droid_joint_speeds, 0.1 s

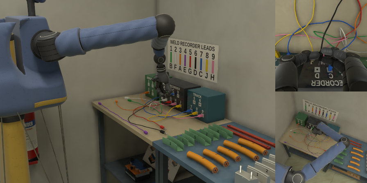R joints 104 37 -116 103 -62 -3 66, 825 -193 121, 21 6 -98, 1 100 6, 5, tips 0 -16 159, 15 10 160, -15 13 160. Torso joints 770. Base. Camera -503 -1916 739, 52 81 -26, 84 -55 -2

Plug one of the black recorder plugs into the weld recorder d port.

[0.03, -0.10, -0.10, -0.25, 0.10, 0.13, -0.13, 1.00, 0.000, 0.000, 0.000, 0.000, 0.000, 0.000, 0.000, 0.000, 0.000, -0.040, 0.000, 0.000, 0.00]
